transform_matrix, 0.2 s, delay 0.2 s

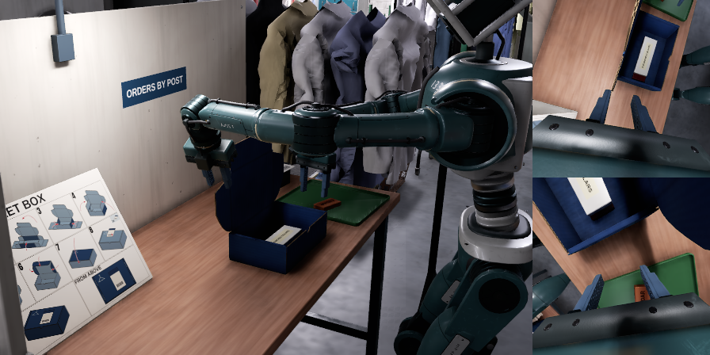R 449 -181 105, 2 6 -100, 93 -38 -1, 64. L 595 190 244, -3 -43 -90, -100 8 0, 36. Base. Camera 69 1440 738, 29 -90 -34, -95 -31 1
right matrix: 0.376 0.926 0.018 0.449 0.924 -0.377 0.063 -0.181 0.065 -0.007 -0.998 0.105; gripper: 0.064
left matrix: -0.071 -0.997 -0.033 0.595 -0.898 0.079 -0.432 0.190 0.434 -0.001 -0.901 0.244; gripper: 0.036
base: 0.000 0.000 0.000

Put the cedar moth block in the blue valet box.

right matrix: 0.456 0.890 -0.007 0.442 0.890 -0.456 0.009 -0.275 0.005 -0.010 -1.000 0.090
left matrix: -0.072 -0.997 -0.033 0.595 -0.898 0.079 -0.432 0.191 0.433 -0.001 -0.901 0.244
